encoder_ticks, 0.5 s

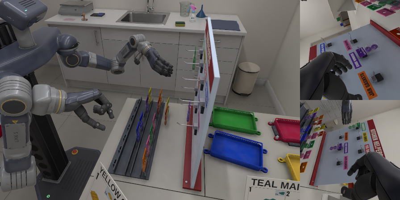R joints 54 82 -18 87 88 -102 -53, 497 -319 383, 60 0 -80, 30 93 23, 16, tips 15 25 125, 15 68 126, 7 44 74, -10 41 66, -21 39 60. L joints 41 66 -41 93 70 -64 -85, 635 171 301, 93 1 -37, 0 100 2, 63, tips 15 -8 125, 21 -85 126, 4 -86 125, -12 -86 121, -27 -89 109. Torso joints 451. Base. Camera 705 -726 788, -15 78 -60, 98 18 0
2659,2976,1848,3034,3051,882,1442,16,15,25,125,15,68,126,7,44,74,-10,41,66,-21,39,60,2510,2802,1578,3110,2841,1321,1077,63,15,-8,125,21,-85,126,4,-86,125,-12,-86,121,-27,-89,109,451,0,0,2048

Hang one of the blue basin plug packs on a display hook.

2659,2975,1848,3034,3051,882,1442,16,15,24,125,15,68,126,7,44,74,-10,41,66,-21,39,59,2507,2635,1458,3323,2633,1354,1224,63,15,-7,125,21,-86,126,4,-85,125,-12,-87,121,-28,-90,109,451,0,0,2048
